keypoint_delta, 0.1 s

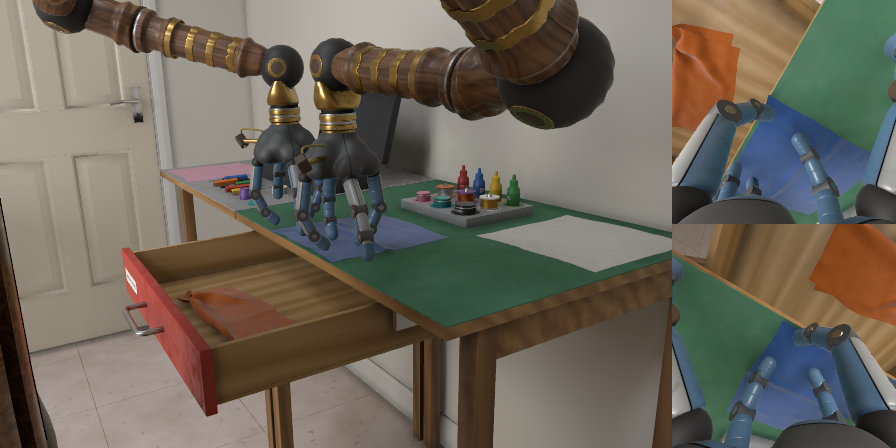R 1 280 954, 0 100 0, -26 0 96, 184, tips 0 -139 160, 30 0 179, 0 65 183, -29 0 179. L -100 281 1134, 0 100 0, -27 0 96, 195, tips 0 139 160, 30 0 179, 0 -112 176, -29 0 179. Base. Camera 1134, -1 26 97, 100 3 0

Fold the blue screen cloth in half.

R500500500497500510503500490t500500499i500500500m500488499r500500500 L500500500t500500500i500500500m500512504r500500500 B500500500
